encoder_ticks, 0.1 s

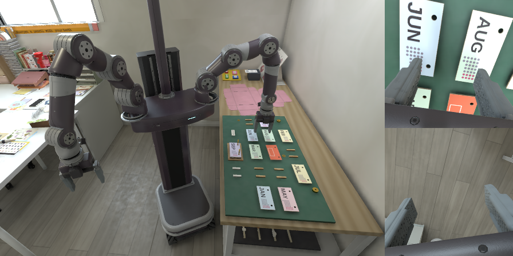R joints 38 23 16 110 0 31 -38, 341 -411 1034, 0 0 -100, 0 100 0, 94. L joints 73 48 16 111 3 5 -101, 156 509 877, 0 0 -100, 42 91 0, 72. Torso joints 801. Base. Camera 931 -165 1621, -77 23 -59, 33 94 -5
2485,2311,2228,3301,2048,2401,1611,94,2884,2594,2233,3308,2078,2106,896,72,801,0,0,2048

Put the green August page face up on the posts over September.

2485,2311,2227,3302,2048,2401,1611,94,2902,2619,2218,3267,2062,2134,894,72,801,0,0,2048
